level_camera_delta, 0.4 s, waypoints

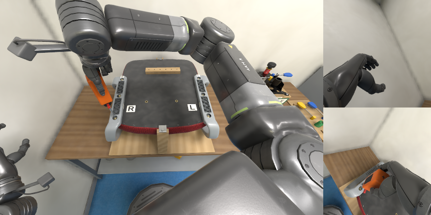R -197 271 313, -4 100 -4, -49 1 87, 36, tips 16 20 124, 24 71 125, 6 72 125, -10 43 56, -22 41 51. L -463 360 185, -39 29 87, 35 93 -15, 60, tips 15 -9 124, 21 -84 125, 4 -84 125, -13 -85 121, -28 -87 109. Base. Head -29 50. Camera 712, 0 77 64, 100 0 0

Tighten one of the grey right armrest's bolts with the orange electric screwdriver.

R501482499500500500485t503532490i499484496m499485494r500500500l500500500 L500500500500500500499t501499500i500500500m500499499 B500500500 E500500
